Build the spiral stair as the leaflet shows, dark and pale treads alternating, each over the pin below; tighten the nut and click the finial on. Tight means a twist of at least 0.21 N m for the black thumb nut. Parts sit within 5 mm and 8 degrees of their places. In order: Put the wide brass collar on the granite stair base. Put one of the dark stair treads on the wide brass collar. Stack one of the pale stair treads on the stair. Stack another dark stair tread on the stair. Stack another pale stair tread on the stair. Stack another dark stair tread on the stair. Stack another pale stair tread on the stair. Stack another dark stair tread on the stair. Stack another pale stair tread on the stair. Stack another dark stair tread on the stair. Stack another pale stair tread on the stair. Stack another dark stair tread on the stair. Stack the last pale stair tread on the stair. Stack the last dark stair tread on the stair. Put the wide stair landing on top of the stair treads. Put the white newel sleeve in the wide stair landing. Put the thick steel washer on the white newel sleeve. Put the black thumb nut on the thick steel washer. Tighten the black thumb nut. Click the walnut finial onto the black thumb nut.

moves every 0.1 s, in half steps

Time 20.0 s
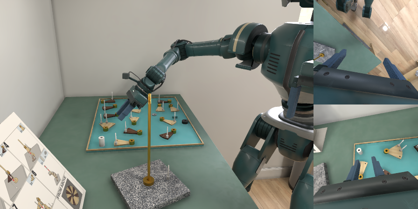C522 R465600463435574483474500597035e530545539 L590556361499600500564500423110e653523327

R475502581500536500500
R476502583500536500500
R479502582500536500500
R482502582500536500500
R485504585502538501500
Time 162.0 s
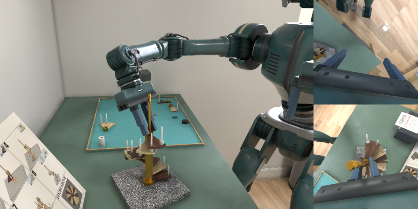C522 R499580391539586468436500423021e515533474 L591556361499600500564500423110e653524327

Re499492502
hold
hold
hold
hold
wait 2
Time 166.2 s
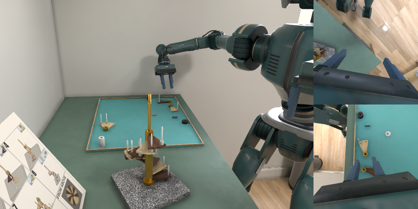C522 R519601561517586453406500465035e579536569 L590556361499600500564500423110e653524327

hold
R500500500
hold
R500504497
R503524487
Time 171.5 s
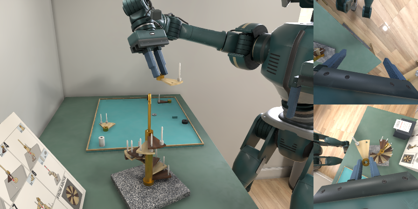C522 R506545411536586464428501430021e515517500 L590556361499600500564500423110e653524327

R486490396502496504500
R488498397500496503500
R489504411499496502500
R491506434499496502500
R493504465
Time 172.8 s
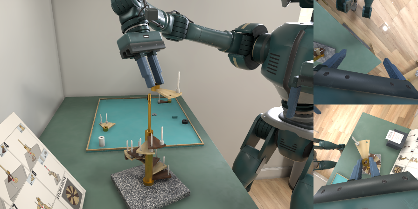C522 R503545387536587466431500428021e518515470 L590556361499600500564500423110e653524327

hold
hold
R491502511
R482504521
R480508523
R486510517
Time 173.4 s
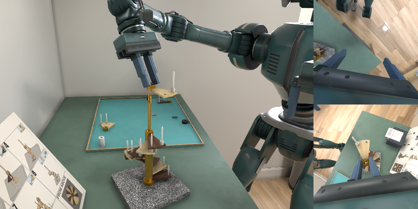C522 R500546391536587465431500428021e517516473 L590556361499600500564500423110e653524327

R493510508
R499510502
R500510500
R500508500
R500510500
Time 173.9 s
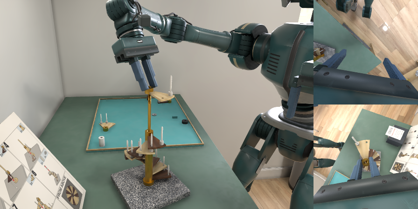C522 R499548392536587466431500428021e516517474 L590556361499600500564500423110e653524327

R500512500
R500514500
R497520500
R497524500
R499532502
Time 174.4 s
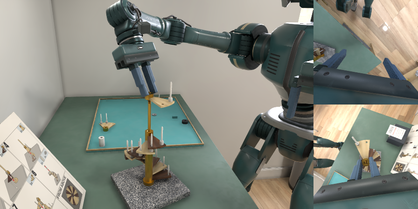C522 R499553392536587466431500428021e516519474 L591556361499600500564500423110e653524327

R499544502
R499548502
R497546500
R497538500
R497528500e499508504
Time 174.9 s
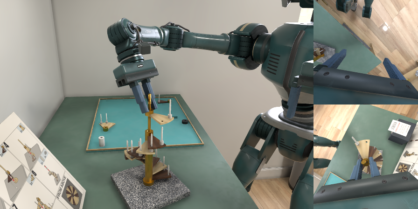C522 R499564392536587466431500427021e515525476 L591556361499600500564500423110e653524327

R497522500e500500506
R497522500e500506506
R496524502
R496530502
R497534500
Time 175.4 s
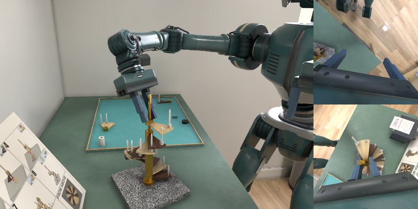C522 R499571392536587466431500427021e514527477 L591556361499600500564500423110e653524327

R497532500
R497524500
R497512500
hold
hold
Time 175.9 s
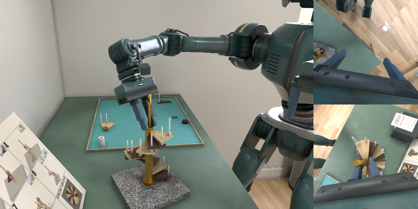C522 R499576392536587465431500427021e514529477 L591556361499600500564500423110e653524327

R497506500500500500514
hold
hold
hold
hold
R500498500
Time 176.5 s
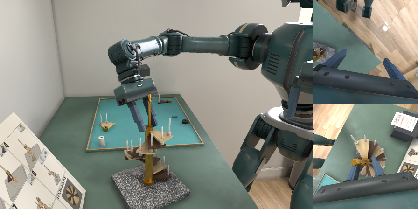C522 R499577392536587465431500427035e514530477 L590556361499600500564500423110e653524327

hold
hold
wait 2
R488472511500512500500
R475444526500524500500
R469430542502532501500
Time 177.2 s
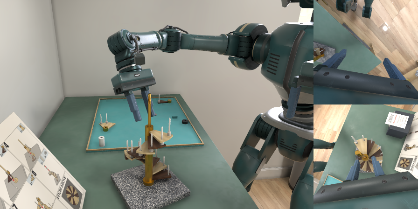C522 R495569395532587462423500436035e514527481 L590556361499600500564500423110e653524327

R469434555503536503500
R470452572506536502500
R475472587509536502500
R482498601512534505500e512486597
R490516607513532506500
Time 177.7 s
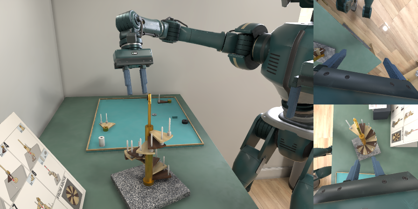C522 R489561418514591460406500466035e514521504 L590556361499600500564501423110e653524327

R493524610513532503500
R493526610514530502500
R494526608514532502500
R495526607514534502500
R499526599511534499500
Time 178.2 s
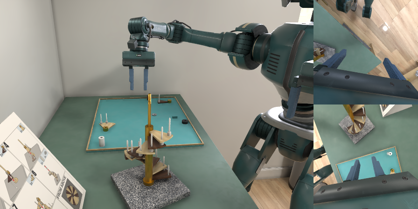C522 R487567445502595468400500493035e522524528 L590556361499600500564501423110e653524327

R502524589508536499500
R505522580506538500500
R507520575504538498500
R508518570504538498500
R508518565503538500500
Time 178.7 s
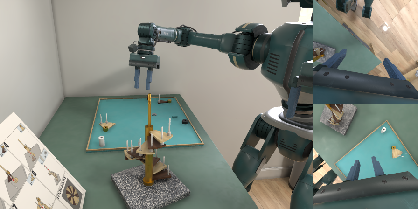C522 R489573469491596475405500532035e533530544 L590556361499600500564500423110e653524327

R509518560501538498500
R511518557501538498500
R511518557500536500500
R511516554500538500500
R511514552500538500500e542522528
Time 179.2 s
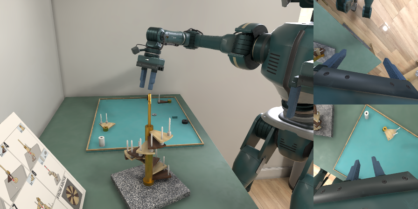C522 R492578485483596480423500564035e545534555 L590556361499600500564500423110e653524327

R512516550499538502500
R514516549499538502500
R514514549499538502500
R513514546499536502500
R513514543499536502500e540514518
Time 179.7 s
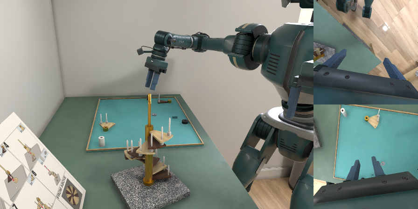C522 R495582498475596486451500587035e557539562 L590556361499600500564500423110e653524327

R513514543500538503500e538518514
R515514544500538503500
R513514543500538503500
R514516541500538503500
R513514540499538504500
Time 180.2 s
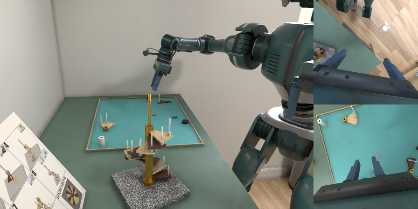C522 R499586510468595496485500599035e567542565 L590556361499600500564500423110e653524327

R516512540499538504500
R516512540500538503500e533514507
R514512539500538503500
R514514539502538504500
R517514538502538504500
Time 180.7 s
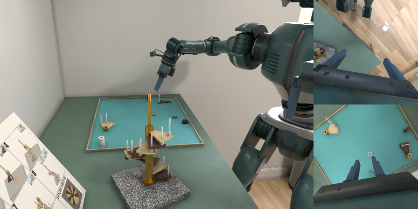C522 R503589521465593508522500598035e576544567 L590556361499600500564500423110e653524327

R517512538502538504500
R516512537502538504500
R516512537502538504500e520510501
R516512537502536504500e518512500
R516512537502536504500e516506500
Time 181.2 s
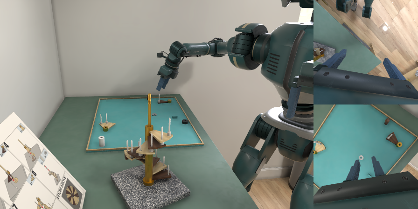C522 R508593531467592521555500584035e582546568 L590556361499600500564500423110e653524327

R517514538503538503500e513504500
R517514538503538503500e511506499
R517512536503538503500
R517512536503538503500
R517512536504536501500
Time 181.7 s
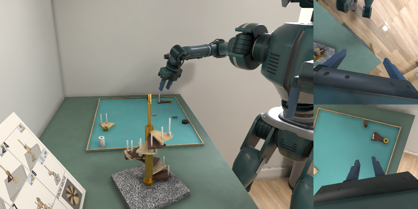C522 R512596541474590535581500558035e585547568 L590556361499600500564500423110e653524327

R510508522504522501500
R502502507
R500500500500500500500
hold
R500500503500502500500
R507504516502516501500
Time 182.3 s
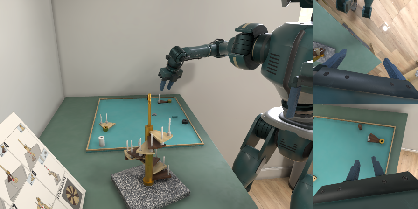C522 R513597543477590538585500553035e586547568 L590556361499600500564500423110e653524327

R514510530503530503500
R517514536504536501500e496486502
R516512537504538501500
R516512537504538501500e496488502
R518512537504538501500e493480502
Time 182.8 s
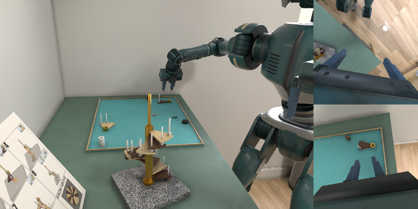C522 R517600553489588546597500522035e585544568 L590556361499600500564500423110e653524327

R518512537504538501500e493482502
R515510534504534501500e490488499
R510506519503522500500e496490502
R503502505
hold
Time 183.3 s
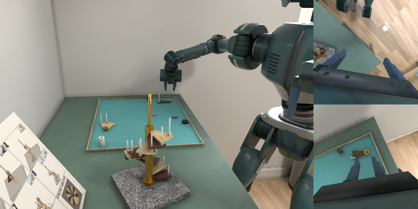C522 R520602559501587550600500498035e584541569 L590556361499600500564500423110e653524327

hold
R501524514
R501548527
R501562535
R500566537500498500500e501512498
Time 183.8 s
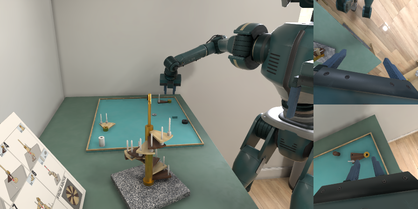C522 R521611564501586550600500498035e584541569 L590556361499600500564500423110e653524327

R500556531
R500542524
R501530517
R500522513
R500512506
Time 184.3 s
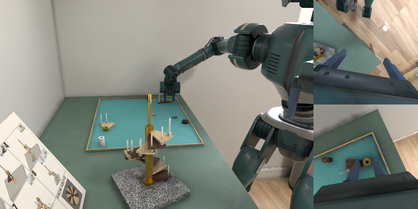C522 R521622571501586550600500499035e583543568 L590556361499600500564500423110e653524327

hold
hold
hold
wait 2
R500500500500500500465
hold
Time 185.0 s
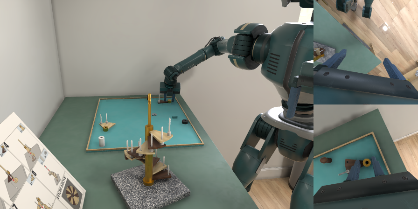C522 R521623571501586550600500499029e583543568 L590556361499600500564500423110e653524327

hold
hold
hold
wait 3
R500468500
R498438496500498500500
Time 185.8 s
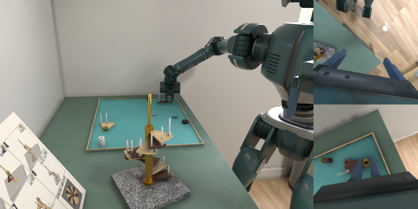C522 R521620571500587550600500499021e584542569 L590556361499600500564500423110e653524327

R493420481500490500500e519486503
R486420461500482500500e511490502
R480436443500474500500e494490500
R475456428501466498500e479490500
R471466423501464498500e467492498
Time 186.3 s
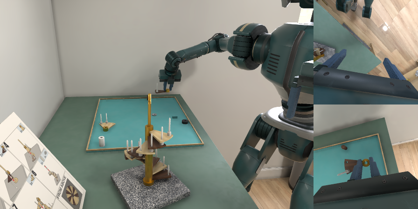C522 R516602559490587549598500519021e585539569 L590556361499600500564500423110e653524327

R471468423500464500500e466492497
R471468423499464502500e464494496
R473468421500462500500e463500494
R473466421500462500500
R471466423500464500500
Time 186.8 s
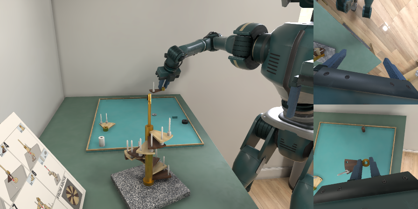C522 R509593537474586543585500552021e574537568 L590556361499600500564500423110e653523327

R471468423500464500500
R473468421500464500500
R473468421500464500500
R473466421500464500500e448504481
R477468422498464499500
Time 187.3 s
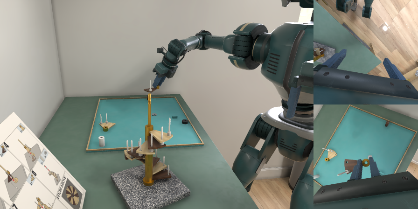C522 R501584515461586532563500578021e560536563 L590556361499600500564500423110e653524327

R481468423500462500500
R484468423499462502500
R484466423499464502500
R487466423500464500500
R491468424500464500500
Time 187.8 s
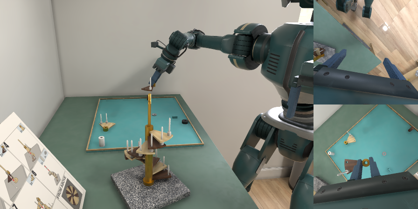C522 R497575494453586516532500595021e547534556 L590556361499600500564500423110e653524327

R494468427500464500500
R497466426500464500500
R500466423498462499500
R501468425498462499500
R504468427499464502500
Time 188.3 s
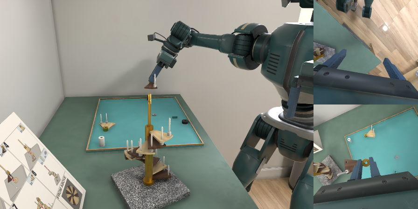C522 R497566473450587499497500600021e536531547 L590556361499600500564500423110e653524327

R507466427499464502500
R509466426500464500500
R509466426500464500500
R509468426500464500500e471476460
R510468427500462500500
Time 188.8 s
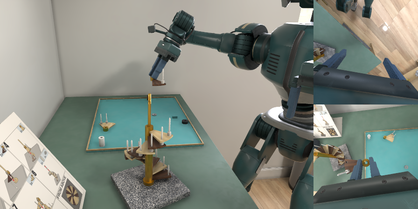C522 R499557453454587482463500593021e527526536 L590556361499600500564500423110e653524327

R509466428500462500500
R509468428498464499500
R509468426497464500500
R508472423499464502500
R506476423500464500500
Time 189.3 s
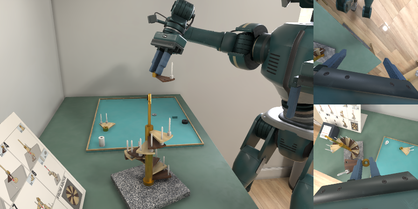C522 R501548433463587467433500575021e520521523 L590556361499600500564500423110e653524327

R502478420500464500500
R501482416500462500500e483482440
R501488413499462502500e485484437
R498492411499464502500
R495500411500466500500
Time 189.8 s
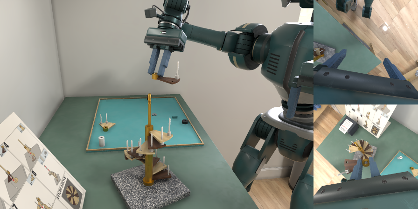C522 R502544409476587457412500547021e515517505 L590556361499600500564500423110e653524327

R493502420498470499500
R494504437497476500500
R496502465499486502500
hold
hold
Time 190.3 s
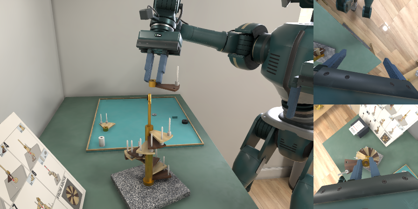C522 R500545395485587453405500530021e514517493 L590556361499600500564500423110e653524327

hold
R500500500
hold
R497500495
R490502484
R490506478
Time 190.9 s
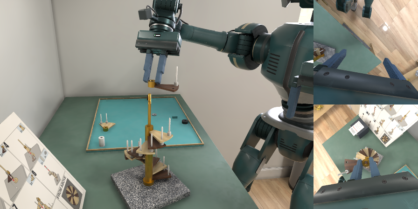C522 R499545394485587453405500530021e514517492 L590556361499600500564500423110e653524327

R491510479
R493510486
R497508495497500500500
R500508500
R500508500500500500500
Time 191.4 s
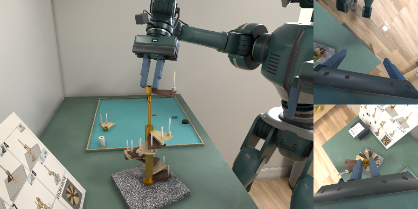C522 R498547391485586452405500530021e514519490 L590556361499600500564500423110e653524327

R500510500
R500510500
R499512502
R499516502
R500522500
